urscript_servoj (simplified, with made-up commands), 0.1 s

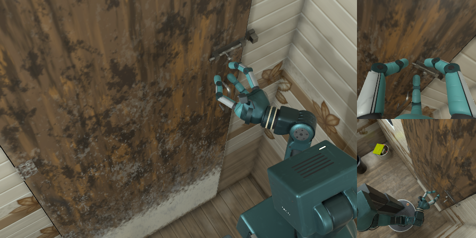R joints -54 27 129 78 -86 68, 200 491 1341, -1 100 -3, 100 1 -1, 42, tips 0 -29 153, 25 14 153, -25 14 153. Torso joints 776. Camera -320 -106 2506, 25 41 -87, 86 -52 0
servoj([-0.9357, 0.4683, 2.2560, 1.3539, -1.4926, 1.1923])
rq_move(183)
set_thumb([0.000, -0.029, 0.153])
set_index([0.025, 0.014, 0.153])
set_middle([-0.025, 0.014, 0.153])
set_torso([0.776])

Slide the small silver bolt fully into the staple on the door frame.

servoj([-0.9255, 0.4537, 2.2358, 1.3646, -1.4719, 1.1299])
set_index([0.025, 0.015, 0.153])
set_middle([-0.025, 0.015, 0.153])
